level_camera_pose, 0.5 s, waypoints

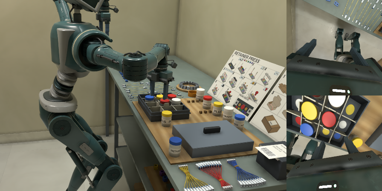R 89 448 1259, 0 100 1, 78 0 -63, 61. L -227 241 1751, 0 100 0, 41 0 -91, 110. Base. Camera 566, 1 34 94, 100 -4 0
R522612565500600501578500437061 L443560688500600500541500409110 B500500500

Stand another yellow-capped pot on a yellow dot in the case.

R531615542500600500579500439061
